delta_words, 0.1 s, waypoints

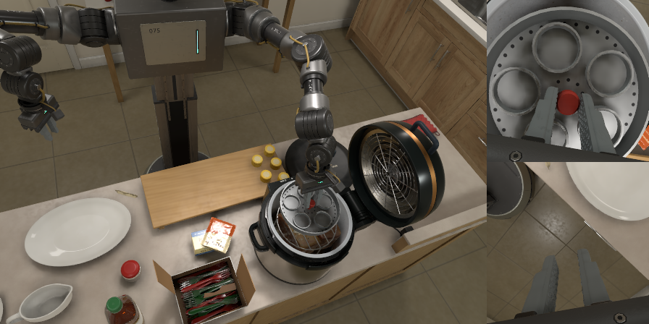R -513 894 679, 0 100 0, -23 0 -97, 22. L 303 933 499, 9 96 -28, -94 0 -33, 23. Base. Camera 1245, 8 82 56, 100 -10 0

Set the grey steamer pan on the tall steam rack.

R left 1 tipaway 0 L right 12 down 33 near 13 ccw 1 close 8 B500500500
